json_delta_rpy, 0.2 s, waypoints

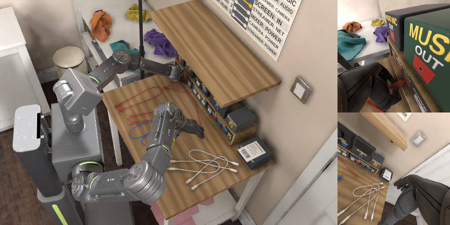R 469 -63 339, 0 0 -100, 100 0 0, 81, tips 13 -10 103, 18 89 104, 3 90 105, -11 90 102, -24 88 86. L 611 509 27, 51 -4 -86, 28 -94 21, 1, tips 15 -29 90, 16 -47 91, 5 -38 53, -9 -36 47, -18 -35 43. Base. Camera 186 -745 1395, 17 60 -78, 97 -23 4

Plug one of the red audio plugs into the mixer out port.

{"right": {"position": {"x": 0.4, "y": 0.0, "z": -0.1}, "rotation": {"roll": 0.1, "pitch": 0.0, "yaw": 0.0}}, "left": {"position": {"x": 5.9, "y": 0.8, "z": -0.2}, "grip": 0.00, "thumb": {"thumb_x": 2.0, "thumb_y": -15.0, "thumb_z": -9.0}, "index": {"index_x": 3.0, "index_y": 14.0, "index_z": -10.0}, "middle": {"middle_x": 0.0, "middle_y": 0.0, "middle_z": -1.4}, "ring": {"ring_x": -0.2, "ring_y": -0.2, "ring_z": -0.2}, "little": {"little_x": 0.3, "little_y": 0.0, "little_z": 0.0}}, "base": {"forward": 0.1, "left": -0.2, "turn_left": 0.0}}
